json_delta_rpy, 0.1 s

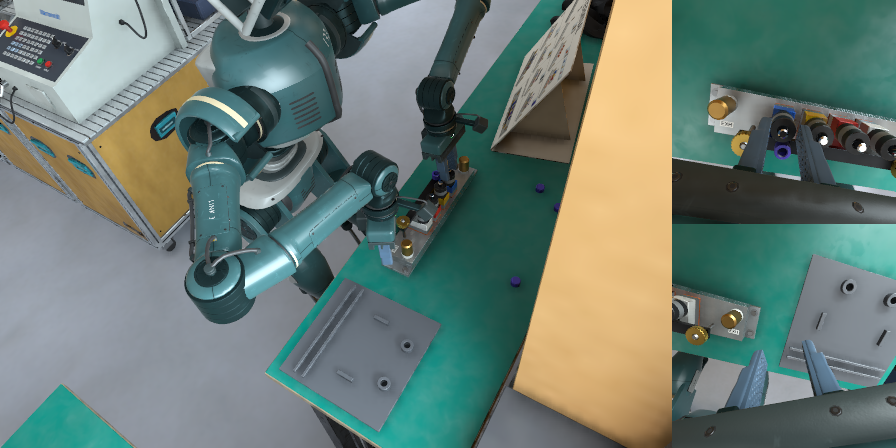R 351 -190 168, 1 0 -100, 40 -91 0, 40. L 360 101 107, 14 -1 -99, -11 -99 0, 29. Base. Camera 669 -676 961, -43 48 -76, 86 49 -17

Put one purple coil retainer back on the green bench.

{"left": {"position": {"x": -1.1, "y": 0.5, "z": 8.3}}}
